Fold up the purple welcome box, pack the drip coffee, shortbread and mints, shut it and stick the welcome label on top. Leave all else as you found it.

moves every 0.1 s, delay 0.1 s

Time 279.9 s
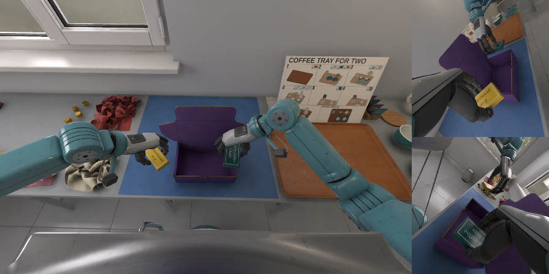C557 R520627316500600500400500507049t517510624i521574625m504574625e588597266 L460620310505600504423507436040t516482624i521427625m504427625e377572254 E500556

R473519507 Lt500484497
R485512504
hold
R500500500
hold
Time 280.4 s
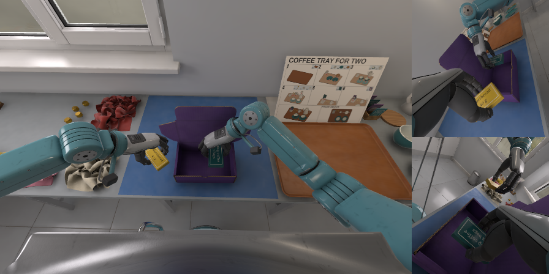C557 R508635320501600500400501500049t515510624i521574625m504574625e578598271 L460620310506600504423507436040t515482624i521427625m504427625e377572254 E500556

R500502500
R500511500e497504495
R500522500
R500529500
R500530500
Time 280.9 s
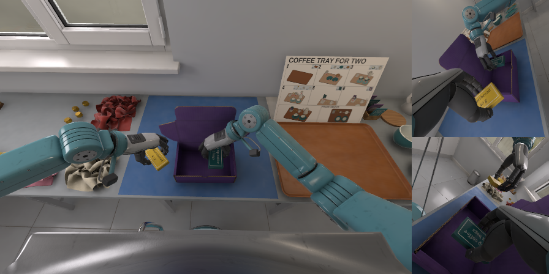C557 R508641320501600500400501501049t515510624i521574625m504574625e577600268 L460620310506600504423507436040t515482624i521427625m504427625e377572254 E500556

R500530499
R500528499
R500522500
R500516500
R500508500
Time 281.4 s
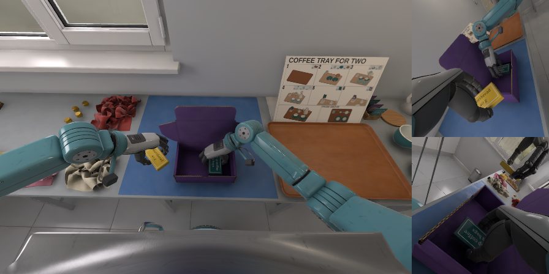C557 R508655320501600500400501501049t515510624i521574625m504574625e574601266 L460620310505600504423507436040t515482624i521427625m504427625e377572254 E500556

hold
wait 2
R500500500
Rt500509499i500495499m500497499 L500500500500502500500
R500499500t500499500i500499500m500499500 L500500500500506500500
R500498500i500501500m500501500 L501500500500509500500
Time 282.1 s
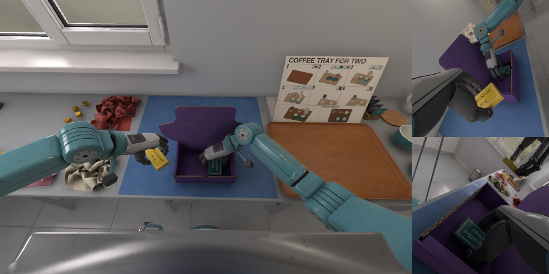C557 R508657320501600500400501501050t515509624i521574625m504574625e574601266 L460620310506600504422507438040t515482624i521427625m504427625e377572254 E500556

R500497500t500499500i500502500m500502500 L501500501500510500500
R500484500t500499500i500503500m500503500 L502501501500510500500
R500464500t500498500i500503500m500503500 L503502501500510501500
R501450500t500493500i500511500m500511500 L503502501500510501500
R502445500500501501500t500494500i500512500m500512500 L504502501500511501500
